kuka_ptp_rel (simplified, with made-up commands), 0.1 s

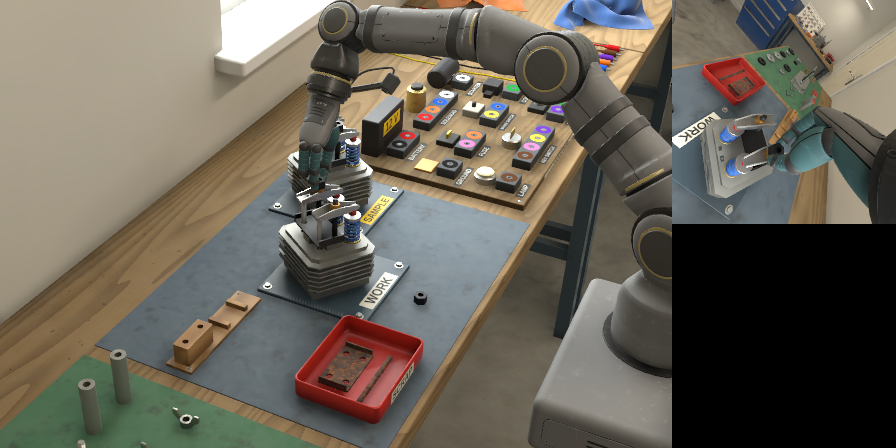R joints 24 49 23 54 20 85 -100, 561 -4 156, 0 0 -100, 1 100 0, 6, tips 12 25 105, 13 52 107, 5 37 62. Torso joints 498. Base. Camera 9 1082 887, 36 -75 -55, -90 -44 2

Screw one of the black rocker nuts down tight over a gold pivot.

PTP_REL {A1 1.04, A2 -3.31, A3 -0.41, A4 5.46, A5 1.73, A6 -5.22, A7 3.11}
GRIP(0.0)
SET_thumb({thumb_x 1.0, thumb_y 1.6, thumb_z -1.8})
SET_index({index_x 1.1, index_y -5.6, index_z -1.2})
